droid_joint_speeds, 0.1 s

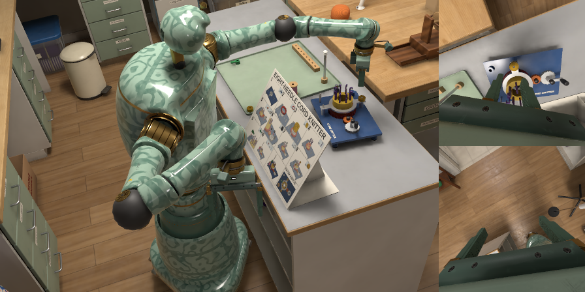R joints 156 77 -125 137 -146 148 -113, 344 -399 283, 10 -41 -91, -96 -26 1, 110. L joints 98 38 -83 50 123 -114 49, 633 380 166, 1 -1 -100, 0 -100 1, 37. Torso joints 281. Base. Camera 611 -1132 1241, -27 69 -68, 96 25 -12

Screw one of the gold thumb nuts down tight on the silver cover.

[0.01, 0.00, 0.00, 0.00, 0.00, 0.01, 0.00, 0.00, 0.12, -0.02, -0.32, -0.06, 0.12, 0.19, 0.85, 0.67, -0.002, 0.000, 0.000, 0.00]
